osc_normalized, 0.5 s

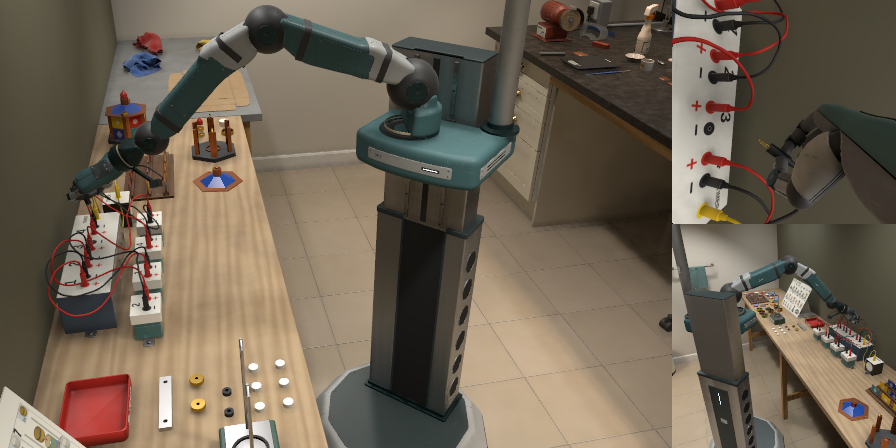R 528 -605 207, -7 -69 -72, 98 -17 6, 0, tips 20 36 105, 19 56 107, 6 45 63. Base. Camera 1353 645 947, -72 -47 -50, -55 83 1

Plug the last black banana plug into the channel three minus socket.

[0.105, 0.018, -0.294, -0.386, 0.265, 0.313, 1.00, -0.007, -0.045, 0.032, -0.006, 0.038, 0.033, 0.000, -0.001, -0.005, 0.000, 0.000, 0.000]
